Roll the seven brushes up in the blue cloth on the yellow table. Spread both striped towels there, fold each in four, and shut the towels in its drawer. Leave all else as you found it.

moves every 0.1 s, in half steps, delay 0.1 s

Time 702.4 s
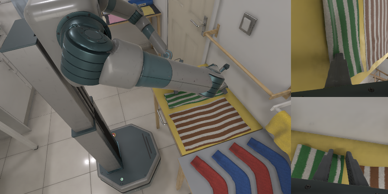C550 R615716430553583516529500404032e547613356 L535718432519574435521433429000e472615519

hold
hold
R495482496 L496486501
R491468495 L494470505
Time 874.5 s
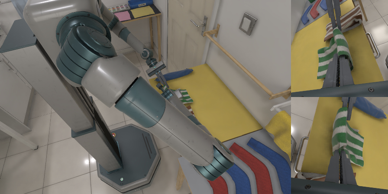C550 R525703406520579558587459526004e534623290 L519702430547556432413541474003e428625523

R438546483508500475500 L439546482507500477500
R441546482508500475500 L439546482507500477500
R444540483508500475500 L445538481507500477500
R452534486507500477500 L450532485507500477500
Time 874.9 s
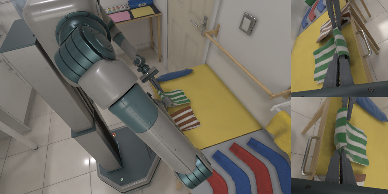C550 R516710403530574561581447525004e522633286 L509710427554552434419553476003e421628521

R464526489507500477500 L462524488507500477500
R471518491507500477500 L469516491507500477500
R479510494 L481508494505500483500
hold
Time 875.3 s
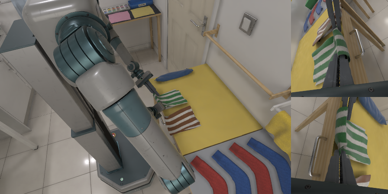C550 R510715401539567563574436523004e511639284 L503714425560548436426564478003e417630519

L495500496
hold
hold
hold
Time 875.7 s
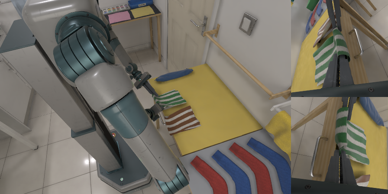C550 R508716401541565564571433522004e508641284 L501715425562546436429567479003e416631518

hold
hold
hold
R501500498
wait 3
R497500497501500498500 L496498499500500500505
R495500496 L494498498500500500509
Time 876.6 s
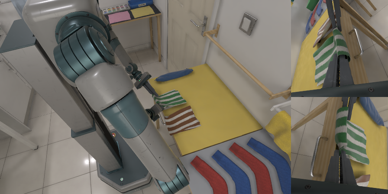C550 R509716401541565564571433522004e508641284 L501715425562546436429567479003e416631518

R493500496 L492498500
R492500498 L492498500
L488498505
L482496511
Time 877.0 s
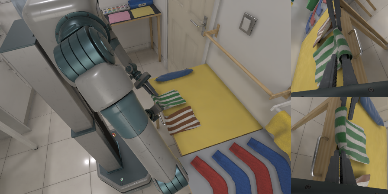C550 R508716400542564564571433522004e507641283 L501715425562546436429567479012e416631518

L478496518
L477494520
L477494522
L475494520500500500504
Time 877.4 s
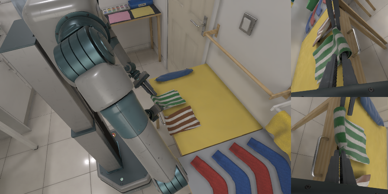C550 R508716400542564564571433522004e507641283 L498714427562546437429567479012e415628520

L477494520
L475496520
L477496522
R498498499500500500515 L477496520
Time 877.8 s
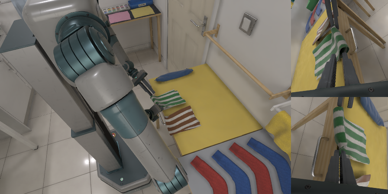C550 R508716400542564564571433522004e507641283 L494714431562546437429567479016e414625523

R499498498500500500506 L483496516
R497498497500500500509
R495498496 L496496501500500500503
R493498496500500500505
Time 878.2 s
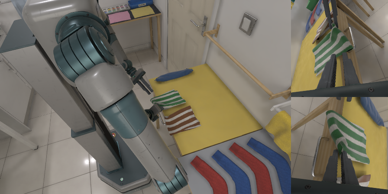C550 R508716400542565564571433522014e507641283 L492713433562546437429567479016e414623525

R488494492 L499498498500500500494
R483490487
R480488482e496496486
R479486479e494494484
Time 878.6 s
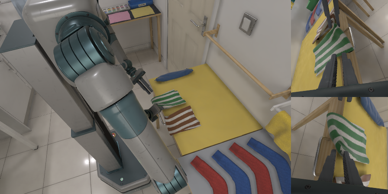C550 R506715399542565564571433522019e505641282 L491713433562546436429567479013e414623525

R477486479502500501504e494494484
R477486480
R484490485500500500497
hold
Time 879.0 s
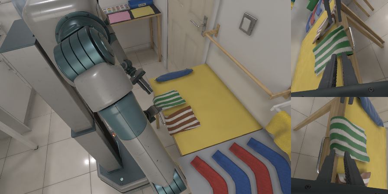C550 R503713396541564564571433522023e505640280 L491713433562546436429567479013e414623525

hold
hold
R498498499
hold
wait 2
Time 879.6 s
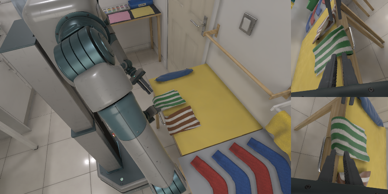C550 R502713395541565564571433522020e505640279 L491713433562546436429567479013e414623525

R497488495498504501500 L496494499500500500505
R499478489492506506500 L494490500500500500504
R504468480485508508500 L491484502
R515464471480510511503 L489478501
R527464464475510513500 L487474500
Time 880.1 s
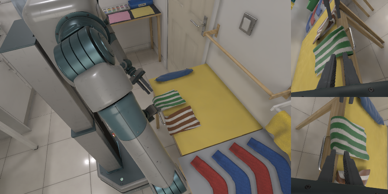C550 R502710394541568561573435522020e505640279 L491712433562546436429567479017e413622525

R537466461473512515491 L485472502501500498505
R546468458470514518500 L485470502
R553472455467514519496e565470522 L485468502500500500504
R559476455465514519500e570466525 L485466502500500500500
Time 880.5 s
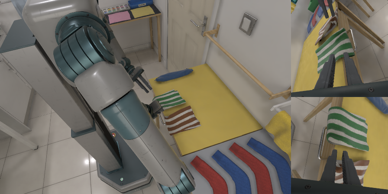C550 R508704388539580546580446526009e514635280 L489708434562546437429567479025e408619527

R563482456465514519500e570466530 L485466502
R562488460466514517500e564468532 L485466502
R562492462468514517491 L485468502500500500504
R558494465470514516500 L485470502
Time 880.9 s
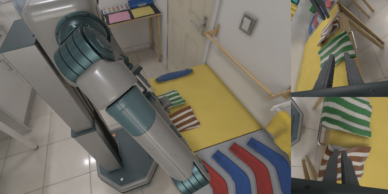C550 R517702382534589530586457529009e522631283 L487703434562546437429567479025e405617528

R555498471473512515500 L485474500
R547502476478512512500 L488476498
R539506482480510511500 L490480499
R525506487
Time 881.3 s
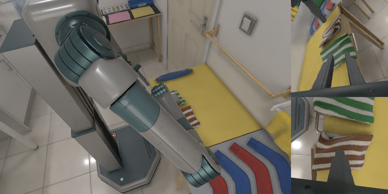C550 R526702378528595514591469528000e529627287 L485699435562546437429567479029e402614528

L496492499500500500504
R504500495
L499498498500500500497
L499498498
